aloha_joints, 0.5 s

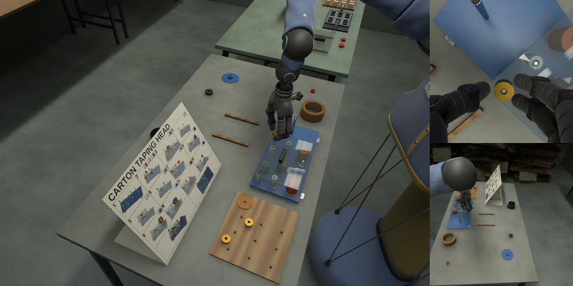R joints 115 29 -118 127 -65 9 70, 591 -89 99, -1 0 -100, -41 91 0, 30, tips 0 -27 176, 15 25 178, -15 26 178. Torso joints 647. Base. Camera 760 756 903, 5 -69 -73, -100 -8 0
[2.006, 0.504, -2.058, 2.209, -1.138, 0.155, 1.221, 0.19, 0.000, -0.027, 0.176, 0.015, 0.025, 0.178, -0.015, 0.026, 0.178, 0.647, 0.000, 0.000, 0.000]

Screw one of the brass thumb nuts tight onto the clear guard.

[2.046, 0.481, -2.113, 2.211, -1.078, 0.156, 0.287, 0.20, 0.000, -0.027, 0.176, 0.015, 0.025, 0.178, -0.015, 0.026, 0.178, 0.648, 0.000, 0.000, 0.000]
